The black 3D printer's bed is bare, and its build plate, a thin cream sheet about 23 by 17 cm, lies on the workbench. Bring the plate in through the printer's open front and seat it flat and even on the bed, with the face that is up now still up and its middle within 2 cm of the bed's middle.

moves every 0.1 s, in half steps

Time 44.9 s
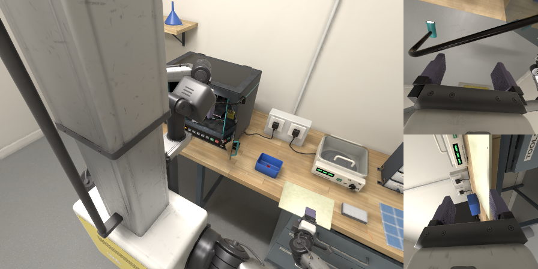C541 R626714373549516586492599486070e612664264 L508636446500600500586500449094e428605444

R498552502524496487500
R508544516518496491500
R517526530510498494500
R521508539
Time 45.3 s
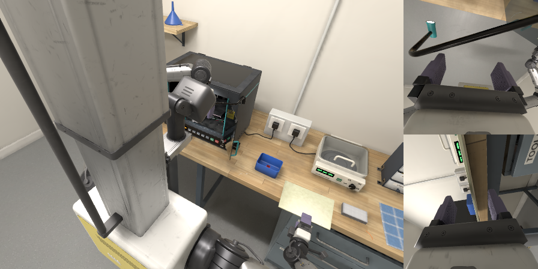C541 R627723374547501588499600499066e613674269 L508636446500600500586500449094e428605444

R519500539500500500467
R517500530500500500460
R511500518500500500460
R506498510500500500466
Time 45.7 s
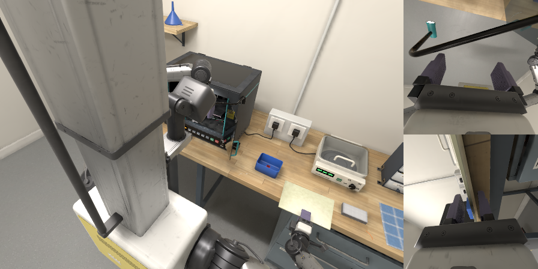C541 R631723381547500588500600500030e613677273 L508636446500600500586500449094e428605444

R502500504
hold
hold
hold
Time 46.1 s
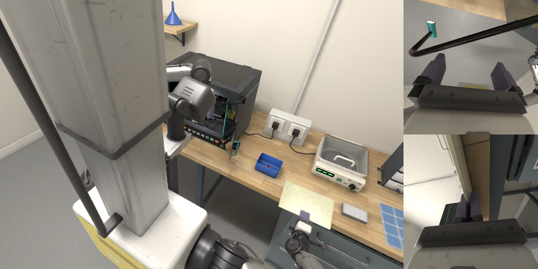C541 R631724382547501588499600499005e613678274 L508636446500600500586500449094e428605444

hold
hold
R502496500
hold
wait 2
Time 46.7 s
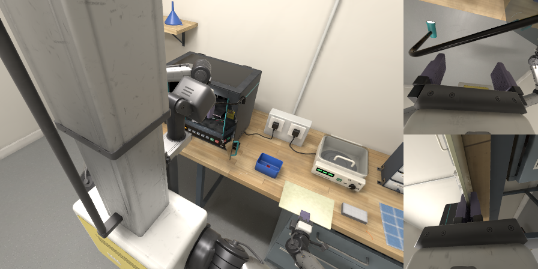C541 R631723382547501588499600499005e613677273 L508636446500600500586500449094e428605444

R498484496 L500490500
R494472490 L500480500
R485468474502502498500 L502474500
R475472457 L502476500
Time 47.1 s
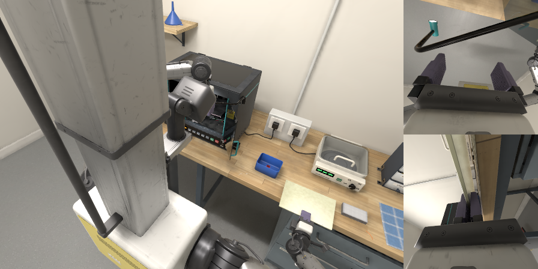C541 R630719379548501588499600499005e613674271 L508633446500600500586500449094e428604443

R464484437502502498500 L500476498
R456494427502504498500 L500476498
R454500423 L500476500
R456498429502502500500 L500476500
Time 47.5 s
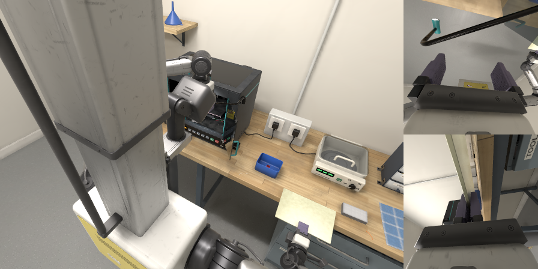C541 R620717363550501587500600499005e611666263 L508627446500600500586500449094e429603442

R462498435502502498500 L500476500
R466498443 L502476500e504484490
R471498449502502498500 L502476502
R475498459 L500478500
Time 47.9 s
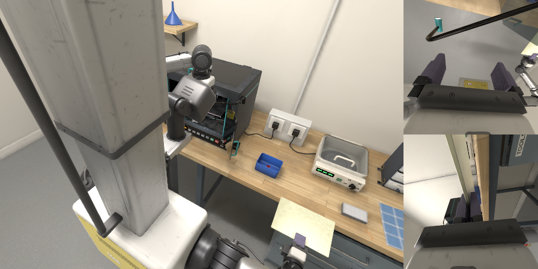C541 R613717351551500586500600500005e610659259 L508622446500600500586500449094e430600440

R487500476502502500500 L500486500
hold
hold
R500498502502500498500
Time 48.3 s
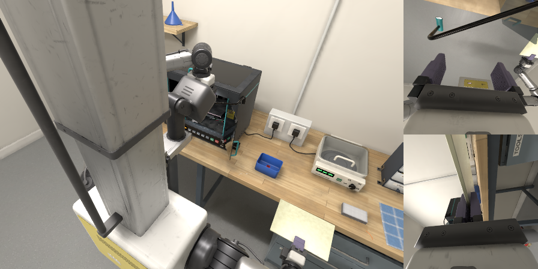C541 R612717350552500586500600500005e609658258 L508621446500600500586500449094e430599440

hold
R500498500
R502498500504500498500 B500504500
B500511500
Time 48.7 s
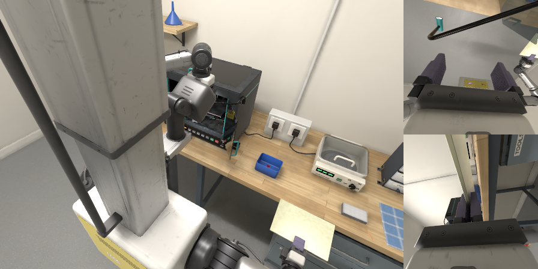C541 R612717350552499586501600501005e609658258 L508621446500600500586500449094e430599440

B500520500
B500528500
B500536500
B500543500
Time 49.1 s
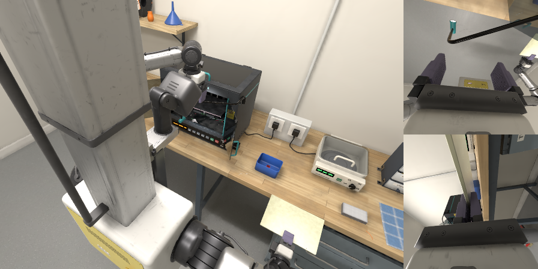C541 R601717356552499586500600501005e600658264 L497621452500600500586500449094e421599445

R498498502 B500550500
B500556499
B500561499
B500565500
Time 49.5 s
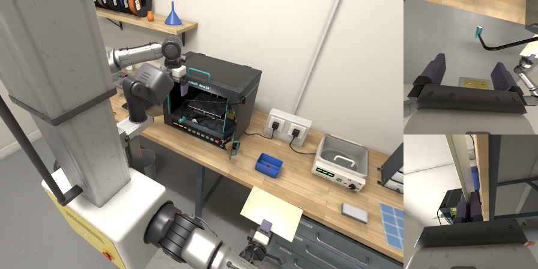C541 R584717366552499585500600501005e581658275 L480621463500600500586500449094e402599457

B500569500
B500572500
B500574499
B500575500
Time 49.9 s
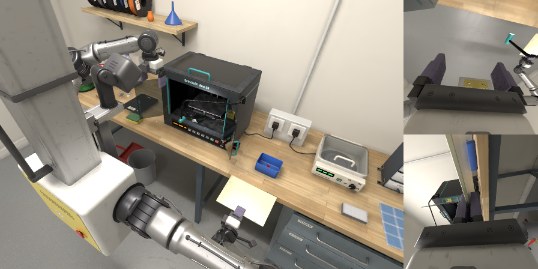C541 R555717383552499585500600501005e556658290 L451621480500600500586500449094e377599472

B500575500
B499574500
B499573499
B500570499
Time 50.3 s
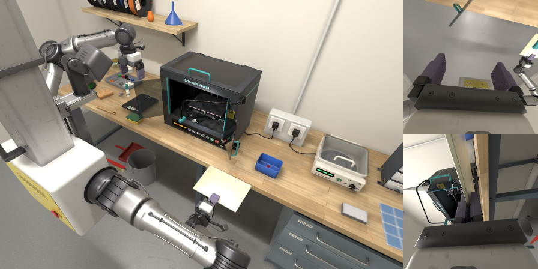C541 R528717399552499585500600501005e529658305 L425621495500600500586500448094e350599488

B500566500
B500561500
B500556500
B500551500
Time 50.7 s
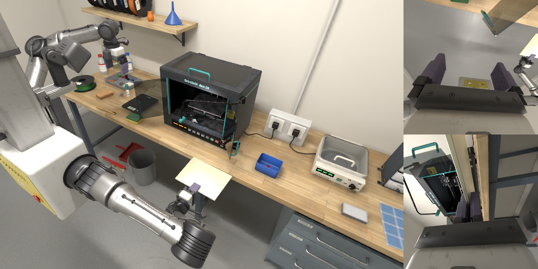C541 R509717410552499585500600501005e507658319 L406621507500600500586500448094e328599501

B500544500
B500537500
B500529500
B500522500
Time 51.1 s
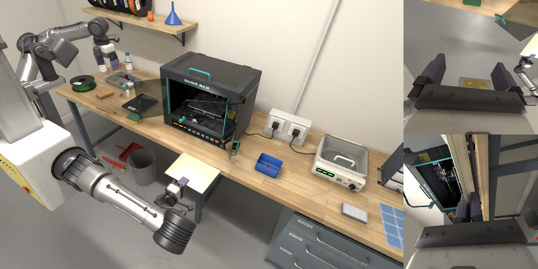C541 R495717419552499585500600501005e493658327 L392621515500600500586500448094e315599509

B500513499
hold
hold
R506494500 B500500500
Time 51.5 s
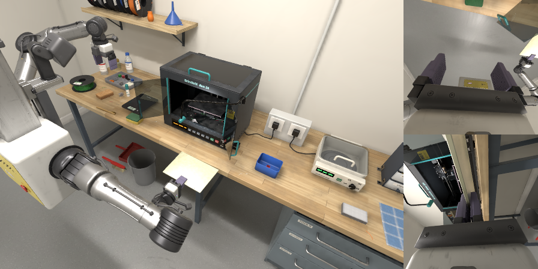C541 R493717420552499585500600501005e490658329 L390621517500600500586500448094e312599511

R500486516
R493476538502498500500
R492462558
R494450568502496498500
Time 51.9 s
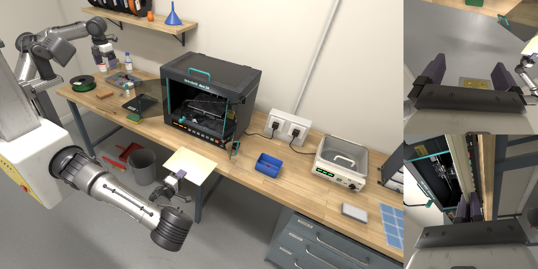C541 R492713427552500586500600501005e490659330 L390621517500600500586500448094e312599511

R494440580502496498500
R490436590502494498500
R489434594
R489432594502496498500
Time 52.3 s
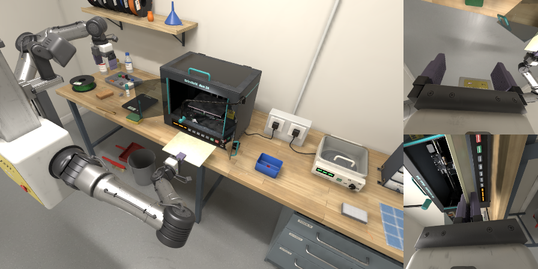C541 R490699446549500587500600500005e493665335 L390621517500600500586500448094e312599511

R493432594502496498500
R497434596502494498500
R507440598
R519446599
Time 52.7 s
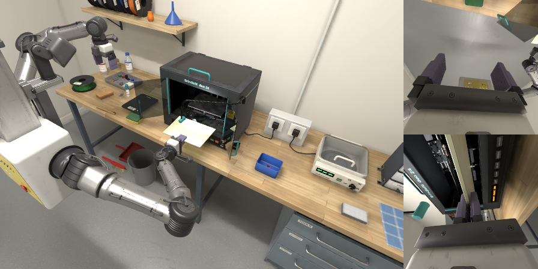C541 R490687466546500589501600500005e496674347 L390621517500600500586500448094e312599511

R531454601e516528586
R539462601
R547474601
R549488599
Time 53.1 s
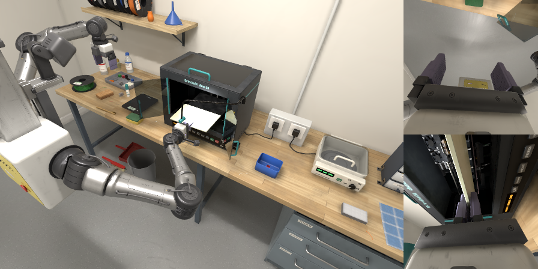C541 R498680487546500589501600500005e498679365 L390621517500600500586500448094e312599511

R549496595
R548500589
R544500579
R540502569
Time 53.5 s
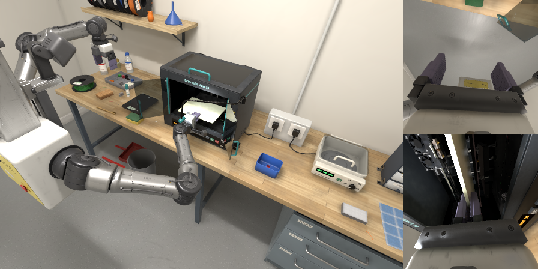C541 R507680505546499589501600500005e498683381 L390621517500600500586500448094e312599511

R534502559
R529502551
R523500541
R519502533e497494530
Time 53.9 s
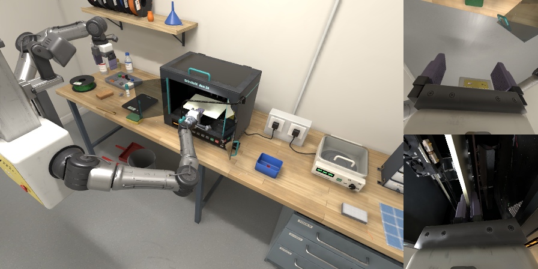C541 R513680514546499589501600500005e496684391 L390621517500600500586500448094e312599511

R511508520e497496520
R508512510500500500515e496506510
R504512504
hold
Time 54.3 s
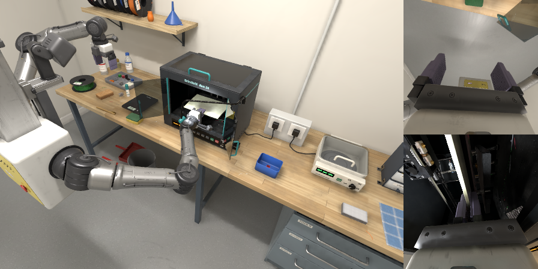C541 R514682517546500589500600500005e495684394 L390621517500600500586500448094e312599511

hold
hold
hold
hold
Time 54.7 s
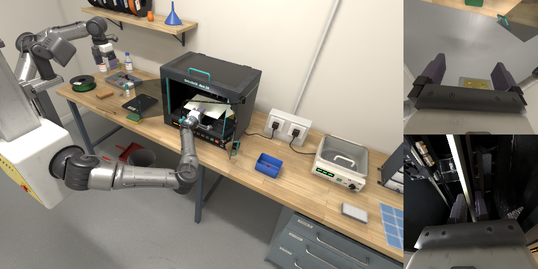C541 R514682517546499589501600500020e495684394 L390621517500600500586500448094e312599511

hold
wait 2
R500502500
hold
R498502500
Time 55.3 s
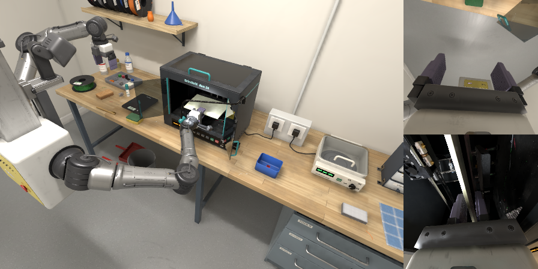C541 R514683517546500589501600500020e495684394 L390621517500600500586500448094e312599511

hold
hold
hold
R493500482
R483498464498500502500
